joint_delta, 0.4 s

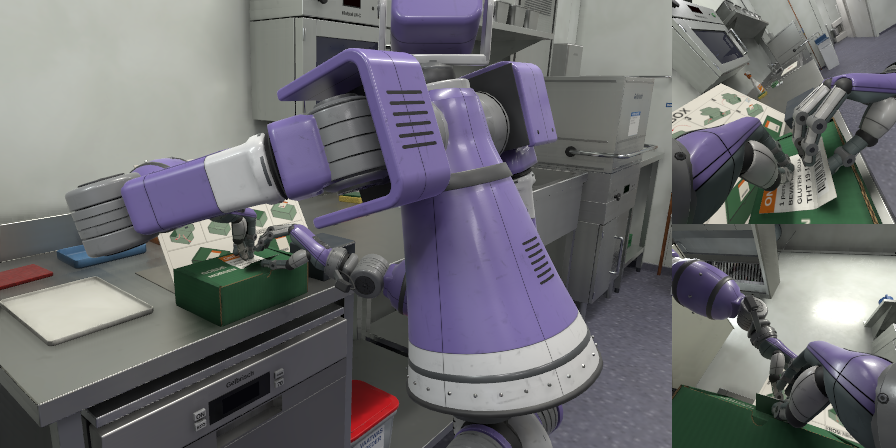R joints -3 7 -21 118 -13 8 25, 418 -6 1007, 80 48 -36, 42 -1 91, 17, tips 15 30 124, 21 62 125, 4 62 125, -13 64 121. L joints 83 38 -80 100 81 -43 -12, 477 -8 994, 6 -17 -98, -35 92 -18, 0, tips 15 -43 124, 22 -52 126, 4 -50 125, -13 -51 121. Torso joints 503. Base. Camera -368 671 1344, 64 -73 -26, -75 -66 1

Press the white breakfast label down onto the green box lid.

R498494501504499493498504t501496500i500501500m500501500r500499500 L494496496493497505494500t501493498i499506497m500502500 B500500500
